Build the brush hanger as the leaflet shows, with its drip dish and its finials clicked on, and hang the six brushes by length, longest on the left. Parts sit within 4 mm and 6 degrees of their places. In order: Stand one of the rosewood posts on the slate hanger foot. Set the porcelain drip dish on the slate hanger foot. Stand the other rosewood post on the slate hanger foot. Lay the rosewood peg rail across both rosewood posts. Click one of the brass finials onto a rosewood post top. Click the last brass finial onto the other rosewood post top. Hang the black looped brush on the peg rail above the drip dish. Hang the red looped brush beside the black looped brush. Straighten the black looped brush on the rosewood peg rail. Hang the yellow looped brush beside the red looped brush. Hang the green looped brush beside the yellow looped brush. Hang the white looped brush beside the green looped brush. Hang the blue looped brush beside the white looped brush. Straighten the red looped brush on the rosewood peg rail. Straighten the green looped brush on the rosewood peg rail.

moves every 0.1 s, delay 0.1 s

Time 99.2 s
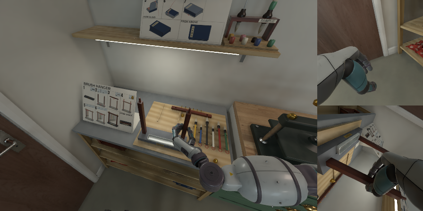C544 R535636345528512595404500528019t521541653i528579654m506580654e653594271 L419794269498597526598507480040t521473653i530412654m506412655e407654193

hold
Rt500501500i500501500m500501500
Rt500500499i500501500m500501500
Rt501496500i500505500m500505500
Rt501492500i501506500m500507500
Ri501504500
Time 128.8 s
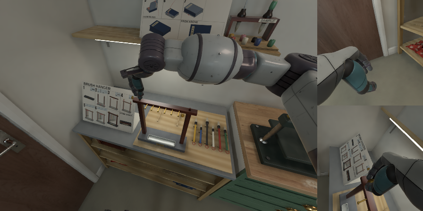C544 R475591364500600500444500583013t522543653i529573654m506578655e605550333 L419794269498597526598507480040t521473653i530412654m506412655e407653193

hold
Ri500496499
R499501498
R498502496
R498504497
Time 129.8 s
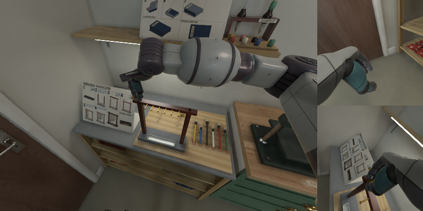C544 R474594363500600500444500583012t522543653i530573654m505579655e604552333 L419794269498597526598507480040t521473653i530412654m506412655e407653193

hold
hold
R501500501t500506498i500497499m501497499
R501499502t500501500i500499500m500499500
R501499503t500499500i500501500m500501500
R501499502e502496499
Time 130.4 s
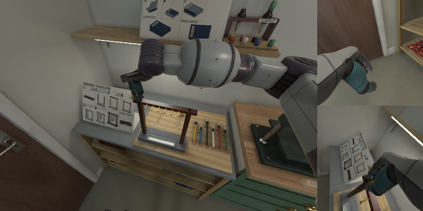C544 R475594363500600500444500583014t522542653i530573654m505579655e605552333 L419794269498597526598507480040t521473653i530412654m506412655e407653193

R501500501t500499500i500502500m500501500e502496499
Rm500501500
Rt500496500i500504500m500504500
Rt500501500i500501500m501497499
Rt500504500i500501500m501494499
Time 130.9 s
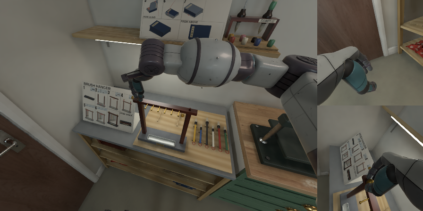C544 R475595364500600500444500583020t522539653i530577654m505582655e605551333 L419794269498597526598507480040t521473653i530412654m506412655e408654194

Ri500502500m500491499
Rt500501500m500499500
R500500500t501512496i499493498m500497498
Rt502526490i499483495m501493497
Rt504535484i499477491m501488494
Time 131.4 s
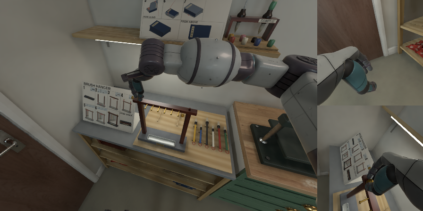C544 R475594364500600500444500583010t522545652i530574653m506578654e605551333 L419794269498597526598507480040t521473653i530412654m506412655e407654194

R500504500t503530487i500482493
R500508500t502523491i500486495m500489495
R500512500
R500515500t503526489i498486495m501488495
R501515501t504530487i498485494
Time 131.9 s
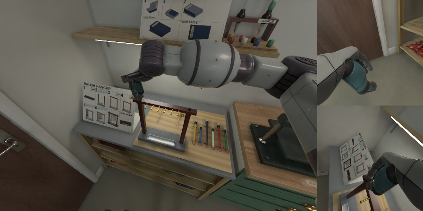C544 R474595365500600501444499583006t521547652i530569652m505578654e605552334 L419794270498597526598507480040t521473653i530412654m506412655e407654195

Rt505531485i499484493
Rt505531486
hold
hold
R501508501t503525489i498488495m501489496
R500503501t502516494i499493497m501492498
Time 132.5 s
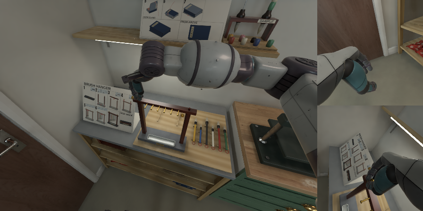C544 R475595365499600501444499583005t521548651i531569652m505579654e605552334 L419794270498597526598507480040t521473653i530412654m506412655e407654194

R500503502t501506498i500497499m500497499
Rt501500500i501500500m500499500
Rt500499500i500501500m500500499
Rm500501500
Rt500500499i500502500m500501500
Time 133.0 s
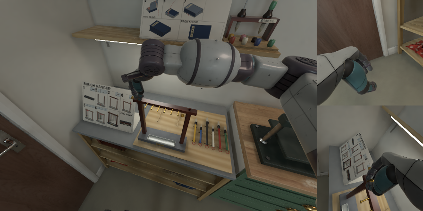C544 R475595364500600500444500583009t521545652i531569652m505580654e605552334 L419794270498597526598507480040t521473653i530412654m506412655e407654194

Rt500499499i500503500m500502500
R499504501
Rm501501500
Rt500493502i498508503m501501500
Rt501497502i498506502m501500500
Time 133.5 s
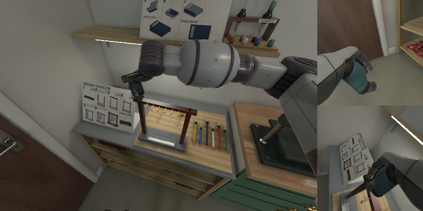C544 R475596364500600500444500583013t521544651i531572652m505582654e605552333 L419794269498597526598507480040t521473653i530412654m506412655e407654193

Rt501502500i499502501m501498500
Rt501508498i500496499m500497499
R500498500t501509497i500494498m500496499
R500495500t500503500i500498500m500498500
R500495500t500502500
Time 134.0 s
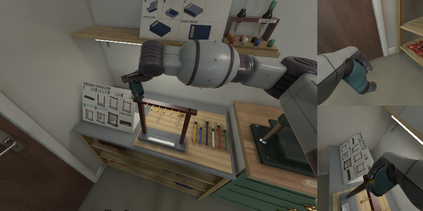C544 R475595364500600500444500583012t522545651i530574653m506581654e605552333 L419794270498597526598507480040t521473653i530412654m506412655e407653193

hold
Rt499499500m500498499
hold
Rm500499500
Rt500501500
Rm500501501
Rt501500500i500501500m500502500
Rt500499500i500502500m500502500
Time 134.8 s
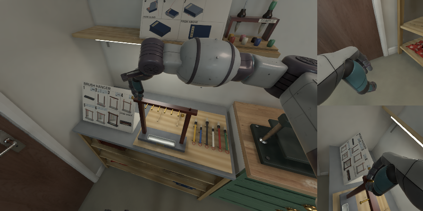C544 R475594364500600500444500583012t522545652i530575654m506580654e605551334 L419794270498597526598507480040t521473653i530412654m506412655e407654194

Rt500498500m500502500
hold
Ri500501500m500499500
hold
R500502500m500498500
R500504500
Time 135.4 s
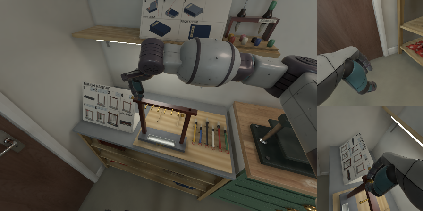C544 R475594364500600500444500583015t522543652i530577654m506581654e605552334 L419794270498597526598507480040t521473653i530412654m506412655e407654194

R500506500m500499500
R500506500
hold
hold
hold
